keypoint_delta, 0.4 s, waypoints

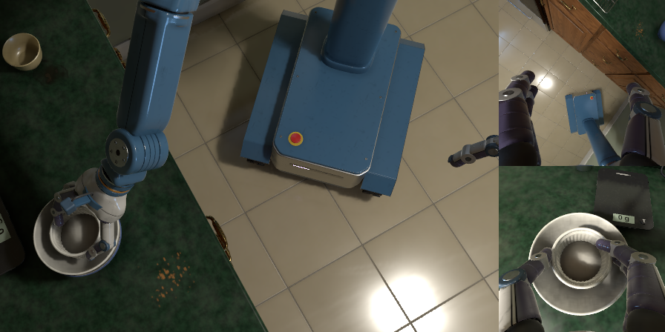R -305 968 176, -58 72 -39, -63 -8 77, 71, tips 0 -50 146, 12 27 145, -12 49 146. L 342 728 194, -32 91 -26, -88 -19 43, 126, tips 0 75 145, 12 -74 147, -12 -74 147. Camera 1068, 0 96 29, 100 0 0

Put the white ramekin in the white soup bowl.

R501509501491499510510502487t500516499i500500500m500476498 L501499501
